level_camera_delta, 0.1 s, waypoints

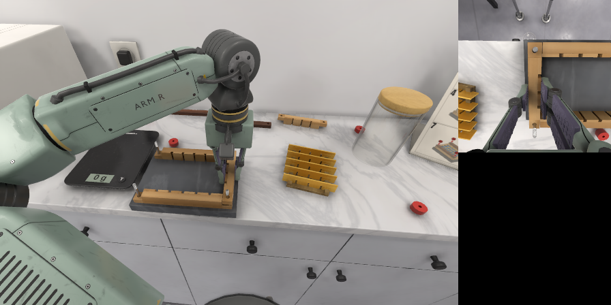R 2 359 324, 1 100 0, -100 1 8, 19. Base. Head 9 43. Camera 412, 0 68 73, 100 0 0

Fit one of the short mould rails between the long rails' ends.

R500503500501500501481 B500500500 E499500
